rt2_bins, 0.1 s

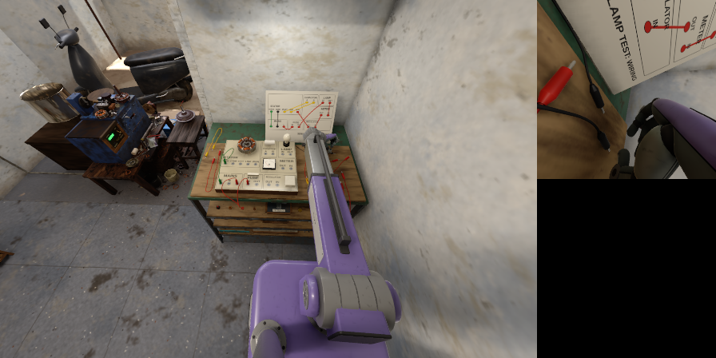R 801 -179 903, -24 -64 -73, 91 -41 6, 7, tips 18 30 104, 18 66 105, 6 36 87, -9 31 78, -18 32 71. Base. Head 2 55. Camera 29 174 1666, 58 2 -82, 4 -100 0

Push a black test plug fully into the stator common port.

0 128 129 123 128 128 126 236 128 128 128 128 128 128 128 128 128 128 128 128 128 128 128 128 128 128 128 128
